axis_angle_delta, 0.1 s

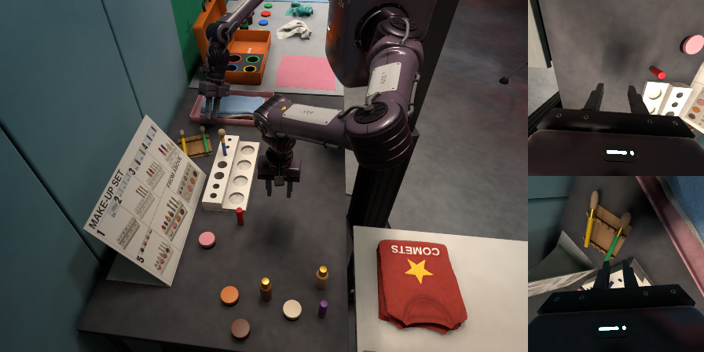R 512 -177 113, 25 40 -88, -72 -53 -44, 22. L 333 264 161, 0 0 -100, 97 -26 0, 44. Base. Camera 442 918 963, -7 -67 -74, -99 14 -3

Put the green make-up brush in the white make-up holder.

right position: 0.8 -0.3 -0.6; rotation: 0.46 0.69 -0.56 8.8
left position: 0.0 0.0 0.0; rotation: -0.99 0.11 0.05 0.1
base: 0.0 0.0 0.0
